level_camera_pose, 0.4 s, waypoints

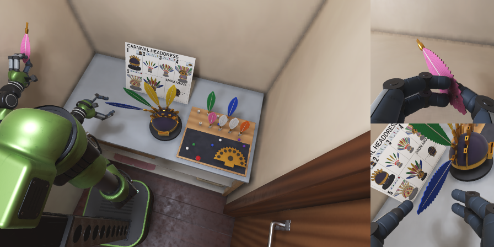R -382 962 543, 58 63 51, 35 38 -86, 57, tips 0 -37 145, 12 37 147, -12 36 147. L -716 748 688, 5 -38 92, 3 93 38, 0, tips 0 22 146, 12 13 123, -12 14 121. Base. Camera 2022, 0 91 42, 100 0 0
R404741386558563551535538414057t500500500i500500500m500500500 L321687422505462592503593538000t500500500i500500500m500500500 B500500500

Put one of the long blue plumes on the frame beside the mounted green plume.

R411744385558563551535538414057 Lt500487496i500502499m500503499
